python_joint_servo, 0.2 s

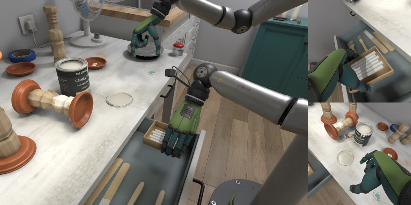R joints 45 20 -23 72 41 -77 22, 677 -188 289, -17 34 -92, 98 2 -17, 49, tips 15 3 124, 15 91 125, 6 44 74, -10 40 66, -22 39 59. L joints 35 6 -54 70 -5 -95 111, 580 86 122, 11 -8 -99, -44 -90 2, 86, tips 15 4 125, 21 -97 126, 4 -96 126, -13 -96 122, -28 -97 106. Camera 673 542 586, -5 -81 -58, -100 1 8
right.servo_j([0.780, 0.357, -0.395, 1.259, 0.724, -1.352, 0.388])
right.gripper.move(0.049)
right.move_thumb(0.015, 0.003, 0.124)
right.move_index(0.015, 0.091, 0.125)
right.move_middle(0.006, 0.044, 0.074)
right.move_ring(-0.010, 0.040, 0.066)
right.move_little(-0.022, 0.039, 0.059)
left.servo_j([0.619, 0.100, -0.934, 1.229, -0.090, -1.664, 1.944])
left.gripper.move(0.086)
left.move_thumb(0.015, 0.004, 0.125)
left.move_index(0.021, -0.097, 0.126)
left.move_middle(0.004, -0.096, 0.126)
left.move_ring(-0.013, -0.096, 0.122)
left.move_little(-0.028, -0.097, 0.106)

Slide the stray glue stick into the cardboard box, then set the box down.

right.move_index(0.015, 0.090, 0.126)
right.move_little(-0.021, 0.039, 0.059)
left.servo_j([0.601, 0.065, -0.955, 1.080, -0.113, -1.534, 1.991])
left.gripper.move(0.071)
left.move_thumb(0.014, -0.013, 0.127)
left.move_index(0.021, -0.089, 0.127)
left.move_middle(0.004, -0.090, 0.126)
left.move_ring(-0.012, -0.093, 0.122)
left.move_little(-0.028, -0.096, 0.107)
